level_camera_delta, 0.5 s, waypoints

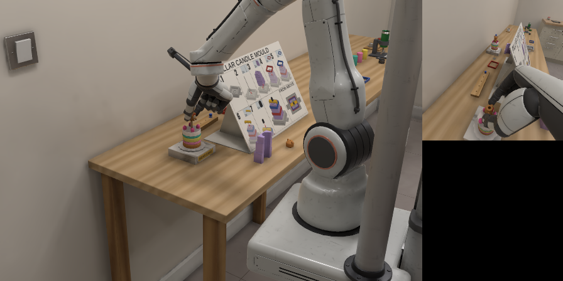R -53 600 1457, -39 88 25, 55 1 83, 12, tips 22 43 176, 22 88 178, 10 63 91, -14 60 81, -31 59 74. Base. Camera 744, 0 43 90, 100 0 0

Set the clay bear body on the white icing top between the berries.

R500527499500500500488t501506499i500494498m500500500r500500500l501500500 B500500500
